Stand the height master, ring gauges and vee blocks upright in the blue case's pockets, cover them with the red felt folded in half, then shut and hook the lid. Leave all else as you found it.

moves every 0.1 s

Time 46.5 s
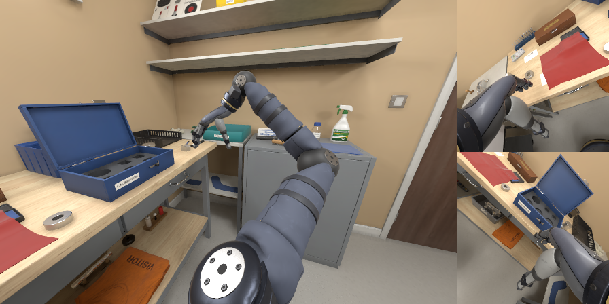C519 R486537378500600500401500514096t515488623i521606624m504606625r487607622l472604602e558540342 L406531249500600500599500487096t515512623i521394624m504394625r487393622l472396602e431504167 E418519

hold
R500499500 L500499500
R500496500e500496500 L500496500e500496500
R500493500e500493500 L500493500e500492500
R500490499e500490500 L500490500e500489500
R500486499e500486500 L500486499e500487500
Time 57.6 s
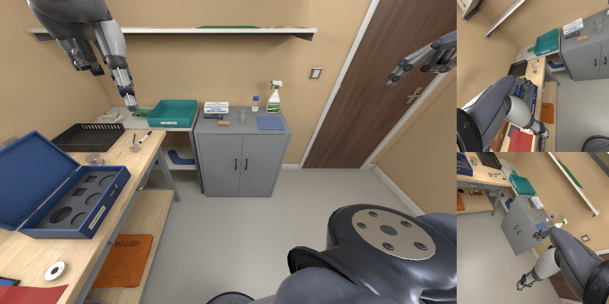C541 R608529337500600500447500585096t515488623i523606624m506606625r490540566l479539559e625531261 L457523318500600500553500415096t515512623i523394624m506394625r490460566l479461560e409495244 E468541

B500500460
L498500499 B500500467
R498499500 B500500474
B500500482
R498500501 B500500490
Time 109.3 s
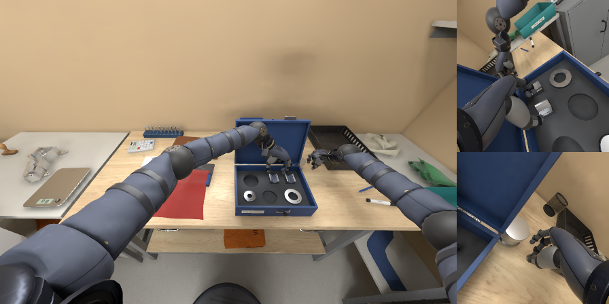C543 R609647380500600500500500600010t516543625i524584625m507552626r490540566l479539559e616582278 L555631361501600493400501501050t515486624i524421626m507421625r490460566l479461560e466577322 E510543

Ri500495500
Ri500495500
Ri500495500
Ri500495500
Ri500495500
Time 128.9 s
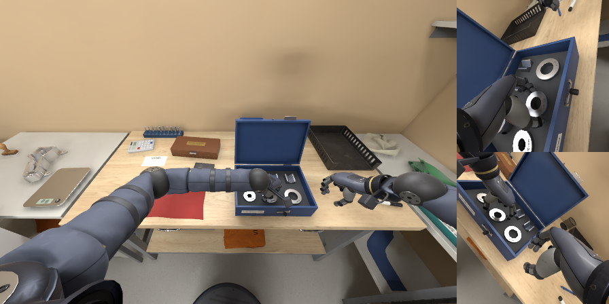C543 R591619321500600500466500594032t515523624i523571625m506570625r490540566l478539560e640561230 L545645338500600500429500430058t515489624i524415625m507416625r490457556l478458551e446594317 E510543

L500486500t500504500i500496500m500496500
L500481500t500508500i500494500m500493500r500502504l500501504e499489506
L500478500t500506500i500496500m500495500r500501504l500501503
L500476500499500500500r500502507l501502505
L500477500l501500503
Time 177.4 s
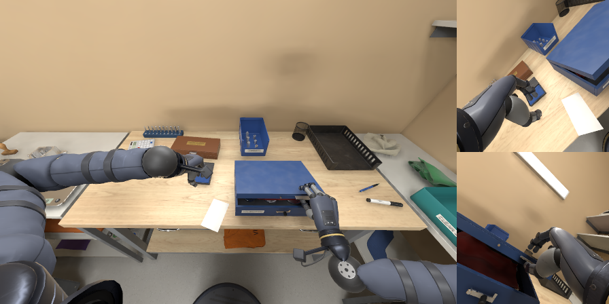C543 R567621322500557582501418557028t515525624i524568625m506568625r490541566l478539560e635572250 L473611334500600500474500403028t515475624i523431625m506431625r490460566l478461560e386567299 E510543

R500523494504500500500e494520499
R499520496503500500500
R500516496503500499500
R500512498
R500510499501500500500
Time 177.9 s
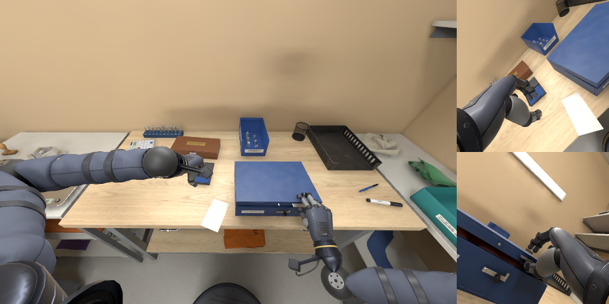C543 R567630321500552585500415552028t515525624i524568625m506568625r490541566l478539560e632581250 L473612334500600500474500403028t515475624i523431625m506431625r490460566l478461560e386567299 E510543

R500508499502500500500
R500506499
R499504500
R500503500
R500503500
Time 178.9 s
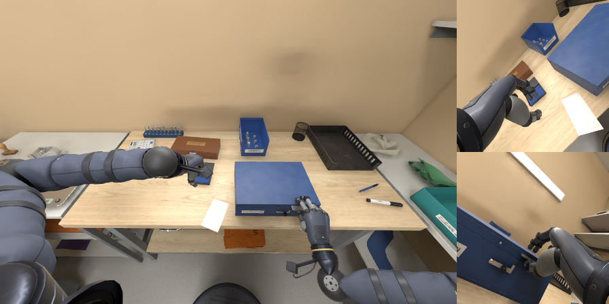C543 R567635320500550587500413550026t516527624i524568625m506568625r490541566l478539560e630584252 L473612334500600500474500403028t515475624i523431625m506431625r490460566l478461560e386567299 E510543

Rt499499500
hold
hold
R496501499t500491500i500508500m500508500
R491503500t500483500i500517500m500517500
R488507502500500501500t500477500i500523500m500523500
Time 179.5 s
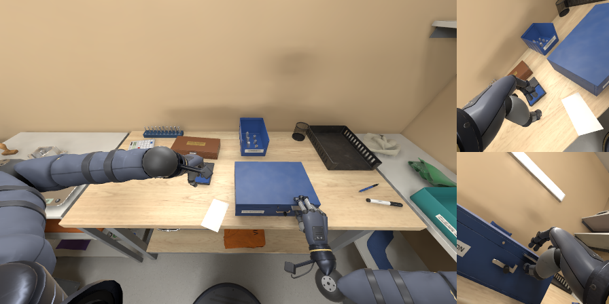C543 R565635320500550587500413550044t515518624i524577625m506577626r490541566l478539560e629586253 L473612334500600500474500403028t515475624i523431625m506431625r490460566l478461560e386567300 E510543

R486510504t500479500i500521500m500521500
R484510505i500512500e488512515
R484507506
R489498504
R495490501
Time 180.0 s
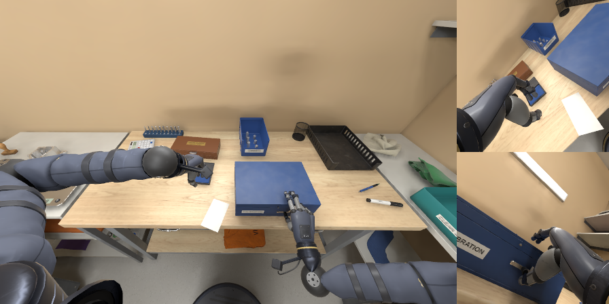C543 R558639323500550587501413550086t514496624i524597626m506597626r490541566l478539560e624591258 L473612334500600500474500403028t515475624i523431625m506431625r490460566l478461560e386567299 E510543

R498485500
R498484500t502502501
R496485500
R493487500t502503501
R491490500
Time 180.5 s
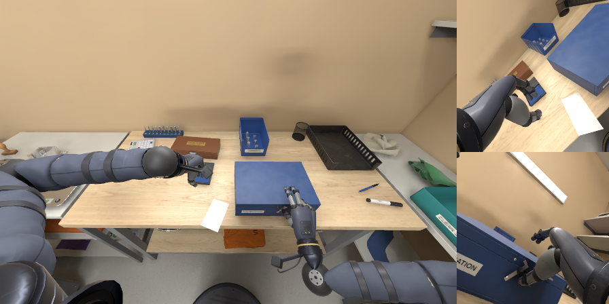C543 R556631323500550587500413550087t514495624i524597626m506598626r490541566l478539560e625589258 L473612334500600500474500403028t515475624i523431625m506431625r490460566l478461560e386567299 E510543

R491492500t502503500
R492494500e496501507
R494497500
hold
R501500497t502500500
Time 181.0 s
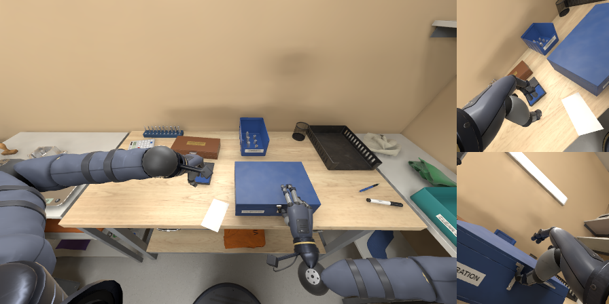C543 R553628323500550587500413550085t514497624i524597626m506598626r490541566l478539560e624589260 L473611334500600500474500403028t515475624i523431625m506431625r490460566l478461560e386567299 E510543

R505499485
R509498472
R512490464t500499500
R512481461t499499500e517490465
R512472462
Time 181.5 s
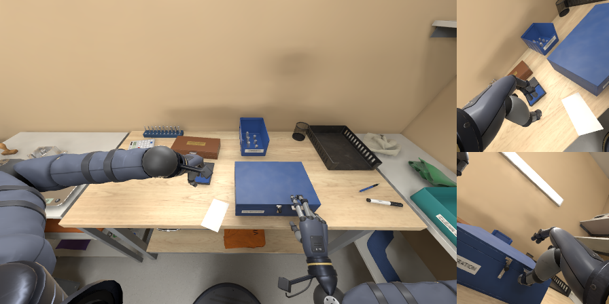C543 R557624308500550586500414550086t516496624i524597626m506598626r490541566l478539560e630587249 L473612334500600500474500403028t515475624i523431625m506431625r490460566l478461560e386567299 E510543

R511469467t499500500
R507479481
hold
R500500501500500500500
hold
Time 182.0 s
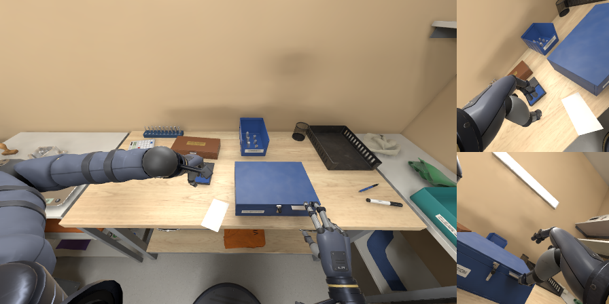C543 R561615299500550586501414550086t515496624i524597626m506598626r490541566l478539560e635581239 L473612334500600500474500403028t515475624i523431625m506431625r490460566l478461560e386567300 E510543

L500503499501501500500
L501520494504505498500
L501538490508509496500
L500546487510511495500
L501545485511512495500
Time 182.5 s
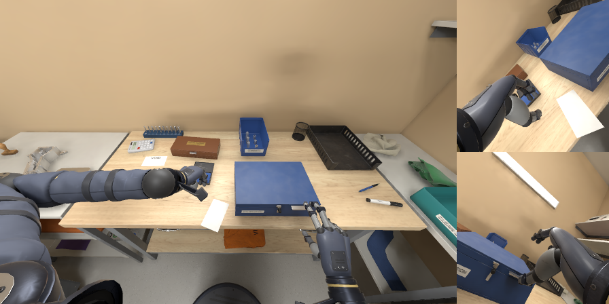C543 R561615299500550586501414550086t515496624i524597626m506598626r490541566l478539560e635581239 L474625331505599510463511408028t515475624i523431625m506431625r490460566l478461560e382573292 E510543

L501538483513511494500
L501531482514509492500
L501524481515508491500
L501518480515507491500
L500514481515506490500
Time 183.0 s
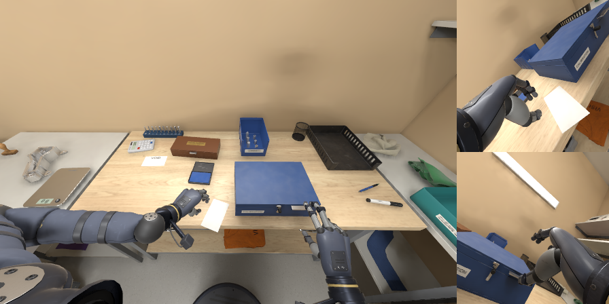C543 R561615299500550586501414550086t515496624i524597626m506598626r490541566l478539560e635581239 L475641322521592533452539421028t515475624i523431625m506431625r490460566l478461560e376581279 E510543

L501512481515505490500e496509484
L501511482515505490500
L502510483515505489500
L502511483515505489500
L502511483515505489500
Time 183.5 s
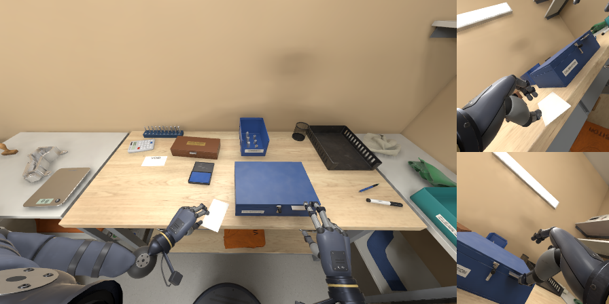C543 R561615299500550586501414550086t515496624i524597626m506598626r490541566l478539560e635581239 L476646313542574553456568441028t515475624i523431625m506431625r490460566l478461560e376587271 E510543

L501510484515505489500
L502510485514505488500
L502510485514505488500
L502511486514505488500
L503511488513504488500
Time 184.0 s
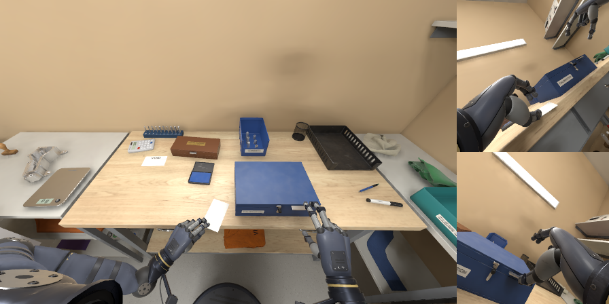C543 R561615299500550586501414550086t515496624i524597626m506598626r490541566l478539560e635581239 L478651305561546565469589466028t515475624i523431625m506431625r490460566l478461560e381598269 E510543

L503512490513503488500
L503513493513503488500
L503514495513502487500
L503514497513500487500
L504513499512500488500
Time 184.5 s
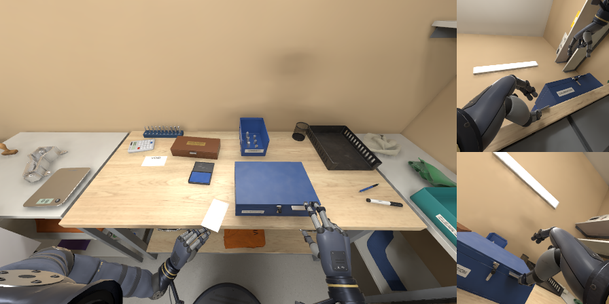C543 R561615299500550586501414550086t515496624i524597626m506598626r490541566l478539560e635581239 L480657301571513569491599491028t515475624i523431625m506431625r490460566l478461560e395614268 E510543

L503510500509500491500
L502506500505500495500
hold
hold
hold
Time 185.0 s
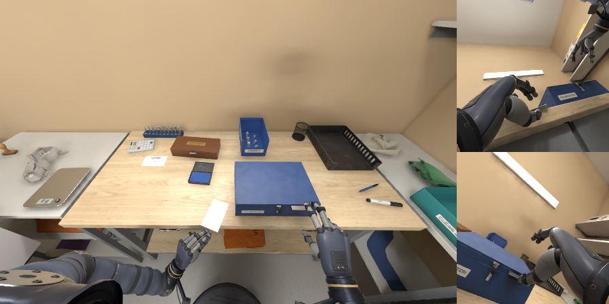C543 R561615299500550586501414550086t515496624i524597626m506598626r490541566l478539560e635581239 L481659301572500570500600500028t515475624i523431625m506431625r490460566l478461560e402619268 E510543

hold
L506500507500499500500t500495500i500504500m500504500
L512500513i500505500m500505500
L514500514t500495500i500505500m500505500
L512500512t500496500i500505500m500505500
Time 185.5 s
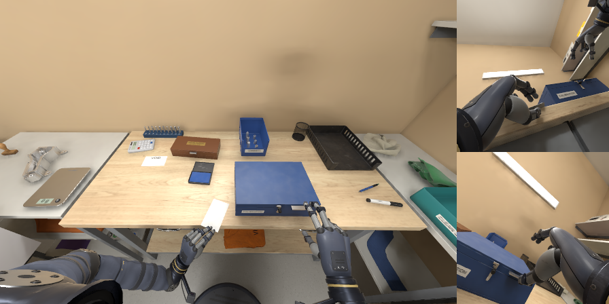C543 R561615299500550586501414550086t515496624i524597626m506598626r490541566l478539560e635581239 L485659305571500570500600500019t515470624i523436625m506436625r490460566l478461560e405621269 E510543

L509500509t500496500i500505500m500505500
L505500505t500496500i500505500m500505500
L502500502t500496500i500506500m500506500
Lt500496500i500506500m500506500
Lt500496500i500506500m500506500
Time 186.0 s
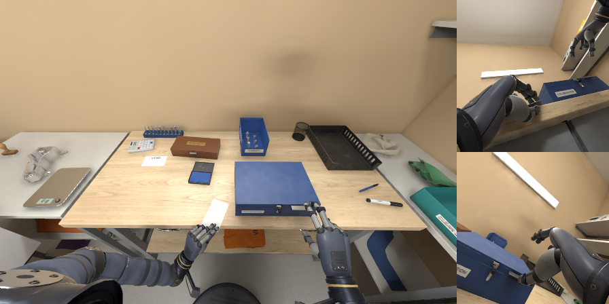C543 R561615299500550586501414550086t515496624i524597626m506598626r490541566l478539560e635581239 L487659308571500570500600500004t515464624i523445626m506445626r490460566l478461560e407621271 E510543

Lt500496500i500505500m500505500
Lt500496500m500500499
Lt500497499i500503499m500504498
Lt501490496i499506497m499507496r500500498l501500498
Lt501484493i498508496m499510495r500500497
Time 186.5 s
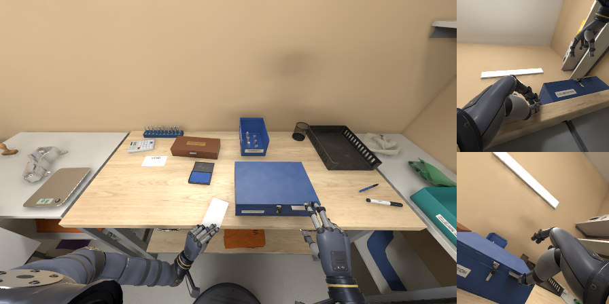C543 R561615299500550586501414550086t515496624i524597626m506598626r490541566l478539560e635581239 L487659308571500570500600500000t515461624i524449626m507447626r490460565l479461559e407621271 E510543

Lt502483493i497508496r500500497l501500497
Lr500500497
L500499500t502485494r500500497l501500497
L499487500500500501500r500500497
L497475501498500503500i498509497r500500497l500500498
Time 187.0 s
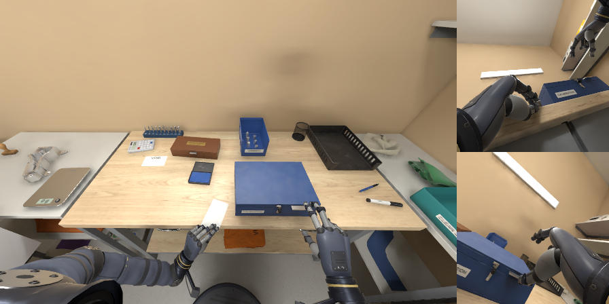C543 R561615299500550586501414550086t515496624i524597626m506598626r490541566l478539560e634581239 L487657308571501571499600500000t515460624i523448625m507448625r490460560l480461555e405620271 E510543

L492470509495500506500r500499497l500500498
L489470518492500509500
L486473527489500511500l500499498
L485476531488500512500
L485478533487500512500r499499499l500499499
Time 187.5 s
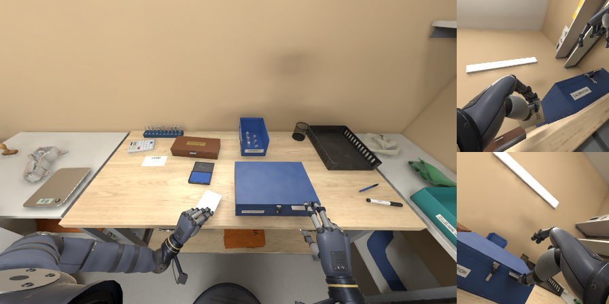C543 R561615299500550586501414550086t515496624i524597626m506598626r490541566l478539560e635581239 L481643319568525569482597483000t515460624i523448626m507448625r491459557l479460552e386602275 E510543

L485478532487500513500
L485479528487500513500
L484480524487500513500r500499499l500499499
L484481521488500513500
L484482519488500513500
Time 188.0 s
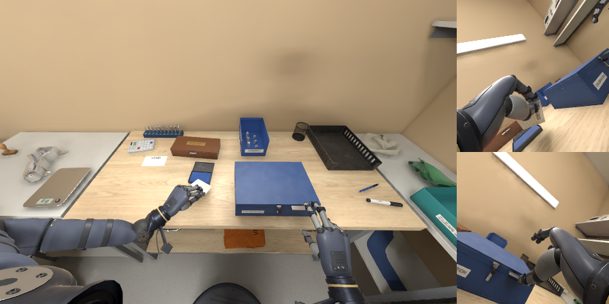C543 R561615299500550586501414550086t515496624i524597626m506598626r490541566l478539560e635581239 L473634333559554560462584462000t515460624i523448626m507448625r490458556l478459551e374580274 E510543

L484483517487500513500
L484483516487500513500
L486485513488500512500
L487488510489500511500
L488491508491499509500
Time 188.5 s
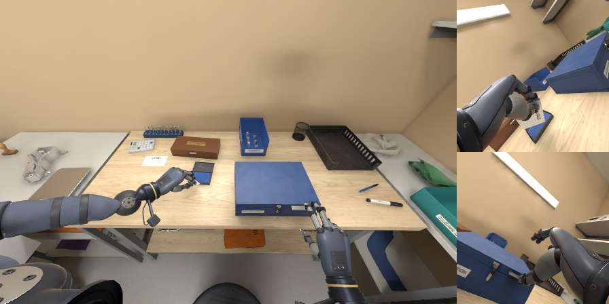C543 R561615299500550586501414550086t515496624i524597626m506598626r490541566l478539560e635581239 L464626341542580543443560444000t515460624i523448626m507448625r490458556l478459551e369566270 E510543

L491492505493499507500
L492495504494499506500
L493496504494500505500
L492496503494500505500
L492495503494499506500
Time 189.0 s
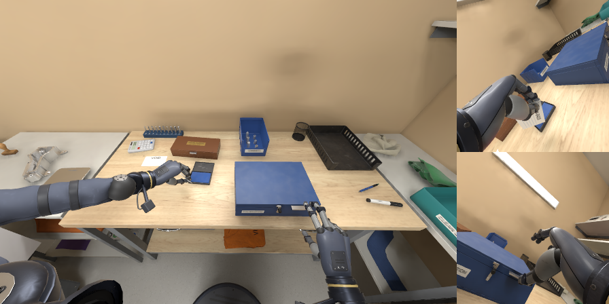C543 R561615299500550586501414550086t515496624i524597626m506598626r490541566l478539560e635581239 L459623343532589533438546437000t515460624i523448626m507448625r490458556l478459551e368560270 E510543

L492496502494499506500
L492496501494499506500
L491496502494499506500
L489496502492499508500
Re500500500 L485496501489499511500e501491503
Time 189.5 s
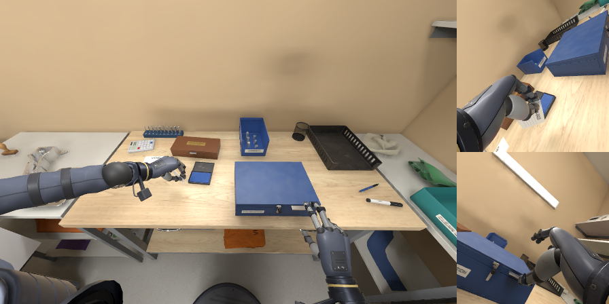C543 R561615299500550586501414550086t515496624i524597626m506598626r490541566l478539560e635581239 L453621344520595522434530431000t515460624i523448626m507448625r490458556l478459551e368556270 E510543

L483495500487499512500
L482494501487499512500
L484496500488499511500
L490496500492499508500
L495498500496499504500
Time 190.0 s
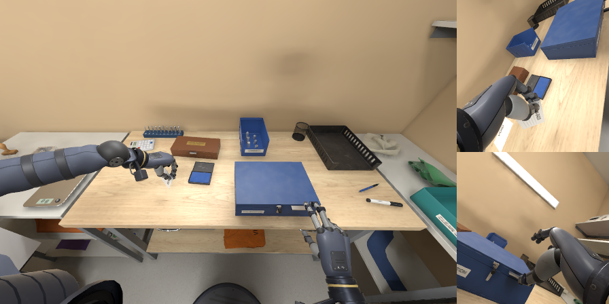C543 R561615299500550586501414550086t515496624i524597626m506598626r490541566l478539560e635581239 L444619343502600502433503426000t515460624i523448626m507448625r490458556l478459551e369552273 E510543

L498499500
hold
Lt501486495i498510496m499507497r500499500l500499500
hold
L498500500499497500500
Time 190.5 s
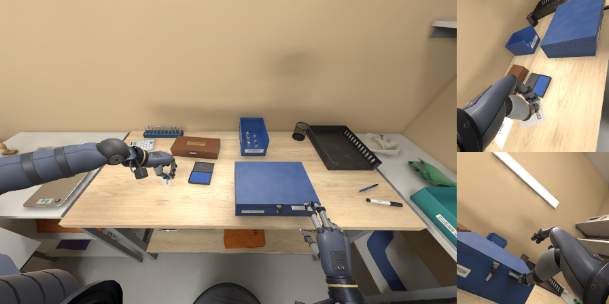C543 R561615299500550586501414550086t515496624i524597626m506598626r490541566l478539560e635581239 L443619343500600500433500426000t515460624i523448626m507448626r490457556l478458551e369552273 E510543

L495500500498489501500
L492500500497483501500
L492500500497481501500
L491500501497481501500
L491500501496482501500
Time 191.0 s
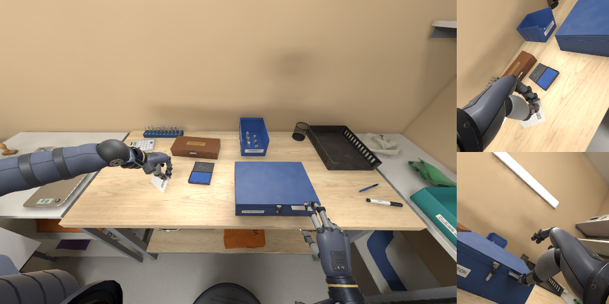C543 R561615299500550586501414550086t515496624i524597626m506598626r490541566l478539560e635581239 L440619343499600496454496411000t515460624i523449626m507448626r490457556l478458551e369552273 E510543

L491500500496482501500
L491500500496481501500
L491501500496481501500
L491501501496482501500
L490501501496482500500e503495504
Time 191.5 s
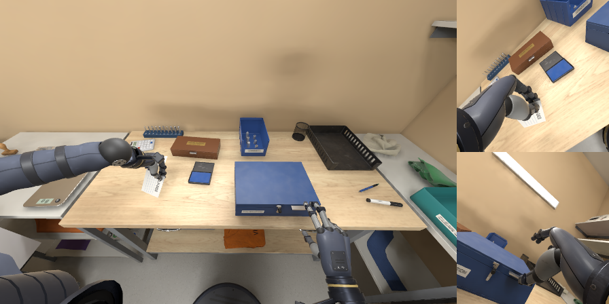C543 R561615299500550586501414550086t515496624i524597626m506598626r490541566l478539560e635581239 L435619343501599488487488402000t515460624i523449626m507448626r490457556l478458551e370552275 E510543

L489501500495481499500
L489501500495481499500
L489503500495482499500
L489503501495482499500
L489502501495482498500
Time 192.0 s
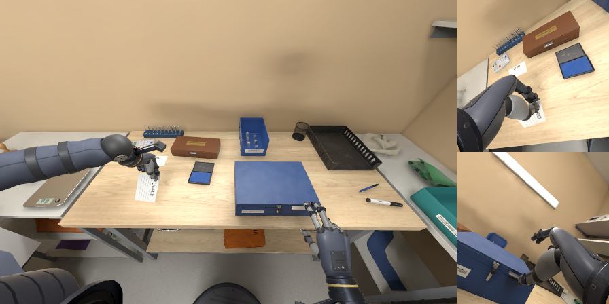C543 R561615299500550586501414550086t515496624i524597626m506598626r490541566l478539560e635581239 L429620343509598480525478406000t515460624i523449626m507448626r490457556l478458551e370551276 E510543

L489502500495482497500
L488503500494482497500
L487504500494482497500
L488504500495482497500
L488504500495483496500
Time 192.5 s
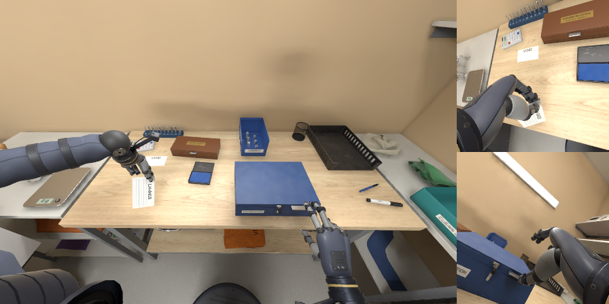C543 R561615299500550586501414550086t515496624i524597626m506598626r490541566l478539560e635581239 L423622343523594476553467422000t515460624i523449626m507448626r490457556l478458551e370551277 E510543

L487503500495483496500
L487504500495482495500
L488505499495482495500
L488506499495483494500
L488506500496483494500
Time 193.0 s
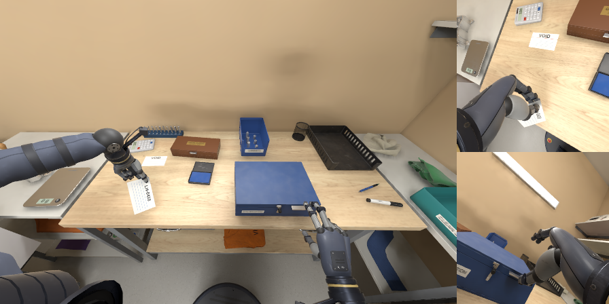C543 R561615299500550586501414550086t515496624i524597626m506598626r490541566l478539560e635581239 L417624343540589478572454447000t515460624i523449626m507448626r490457556l478458551e370552275 E510543

L488507500496483493500
L489508499496483492500
L489509499497483492500
L490510500498484491500
L490511500499484490500
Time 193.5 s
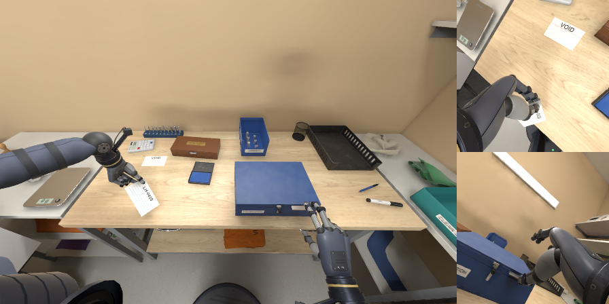C543 R561615299500550586501414550086t515496624i524597626m506598626r490541566l478539560e635581239 L411629343559580488576440474000t515460624i523449626m507448626r490457556l478458551e368554271 E510543

L490511500500484490500
L491512499500485489500
L492514499501485488500
L492515499502485488500
L493515499502485488500
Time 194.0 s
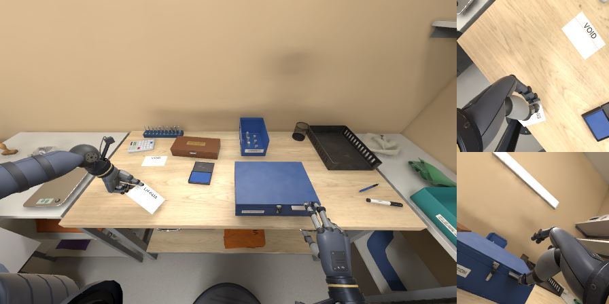C543 R561615299500550586501414550086t515496624i524597626m506598626r490541566l478539560e635581239 L407635343575565509566425495000t515460624i523449626m507448626r490457556l478458551e367555265 E510543

L494516499502486488500
L494518499503486488500
L495519499503488489500
L496519499503491491500
L498518500502494493500
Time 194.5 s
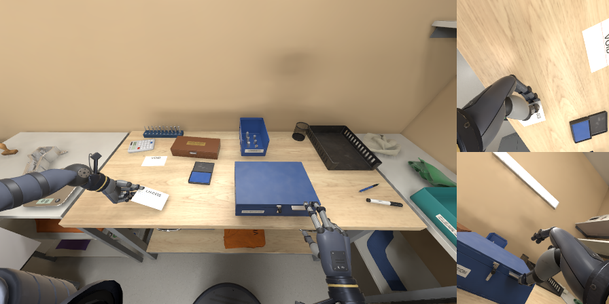C543 R561615299500550586501414550086t515496624i524597626m506598626r490541566l478539560e635581239 L405645344583548530549413504000t515460624i523449626m507448626r490457556l478458551e366556263 E510543

L499517500502496494500
L500514499502497496500
L500507499
hold
hold
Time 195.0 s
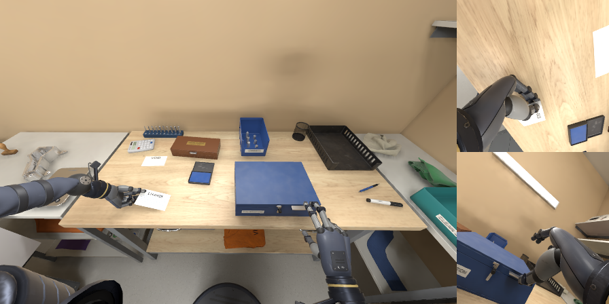C543 R561615299500550586501414550086t515496624i524597626m506598626r490541566l478539560e635581239 L405650344584542535543410504000t515460624i523449626m507448626r490457556l478458551e367557265 E510543

Lt501492497i499505498m499504498
Lt500499500i500501500m500501500
Lt500501500i500499500m500499500
Lt500502500i500497500m500497500
Lt500503499i500494500m500496499
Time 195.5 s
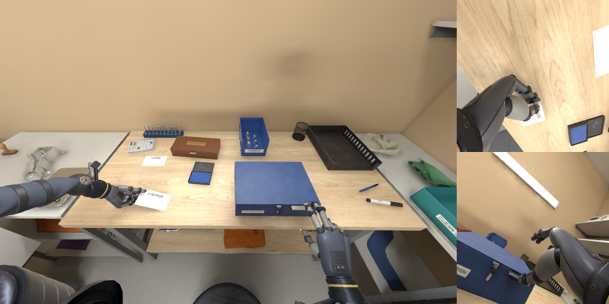C543 R561615299500550586501414550086t515496624i524597626m506598626r490541566l478539560e635581239 L405650344584542535543410504001t515463624i524447626m507446626r490457556l478458551e367557265 E510543

Lt500507500i500490500m500491499r500501502l500501501
Lt500510501i500488500m500489500r500502504l500501503
Lt500507500r500501503l500501504
Lt500504500r500501506l501502506
hold
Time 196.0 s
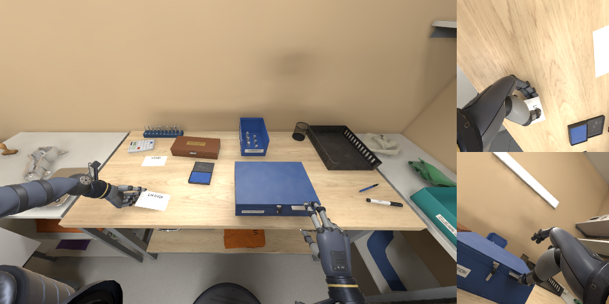C543 R561615299500550586501414550086t515496624i524597626m506598626r490541566l478539560e635581239 L405650344584542535543410504023t515472624i524434626m507434626r490459561l478460555e367557265 E510543

Lr500501505l500500502
Lr500500502l500500502
Lr500500502
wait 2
Ll501500500
L496500500
